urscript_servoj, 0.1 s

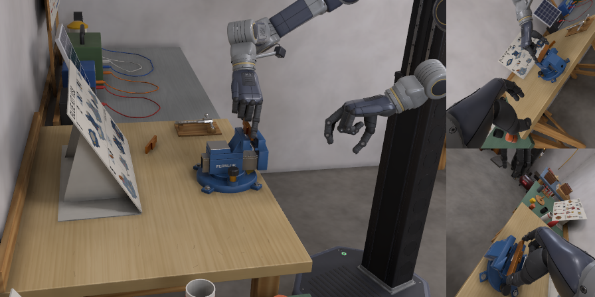R joints 15 60 -62 68 65 -73 -32, 561 1 156, 2 -11 -99, 32 94 -10, 59, tips 15 -1 125, 15 100 125, 6 45 63, -10 43 56, -22 41 51. L joints 91 64 -97 111 78 -39 -30, 472 261 190, 33 -7 -94, -71 63 -30, 48, tips 15 -16 124, 23 -79 125, 6 -78 125, -10 -41 66, -22 -39 59. Torso joints 679. Base. Camera 1317 1081 692, -48 -77 -42, -85 52 4
servoj([0.2624, 1.0558, -1.0758, 1.1853, 1.1353, -1.2693, -0.5532]) # right
rq_move(99) # right
set_thumb([0.015, -0.001, 0.125]) # right
set_index([0.015, 0.100, 0.125]) # right
set_middle([0.006, 0.045, 0.063]) # right
set_ring([-0.010, 0.043, 0.056]) # right
set_little([-0.022, 0.041, 0.051]) # right
servoj([1.5913, 1.1183, -1.6946, 1.9364, 1.3627, -0.6856, -0.5157]) # left
rq_move(128) # left
set_thumb([0.015, -0.016, 0.124]) # left
set_index([0.023, -0.079, 0.125]) # left
set_middle([0.006, -0.078, 0.125]) # left
set_ring([-0.010, -0.041, 0.066]) # left
set_little([-0.022, -0.039, 0.059]) # left
set_torso([0.679])
set_base([0.000, 0.000, 0.0000])

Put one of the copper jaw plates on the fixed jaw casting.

servoj([0.2592, 1.0488, -1.0777, 1.1785, 1.1309, -1.2613, -0.5573]) # right
rq_move(140) # right
set_thumb([0.015, 0.014, 0.126]) # right
set_index([0.015, 0.087, 0.128]) # right
set_ring([-0.010, 0.044, 0.056]) # right
set_little([-0.021, 0.041, 0.051]) # right
rq_move(127) # left
set_thumb([0.015, -0.015, 0.124]) # left
set_index([0.024, -0.079, 0.125]) # left
set_middle([0.006, -0.079, 0.125]) # left
set_base([0.000, 0.000, -0.0003])
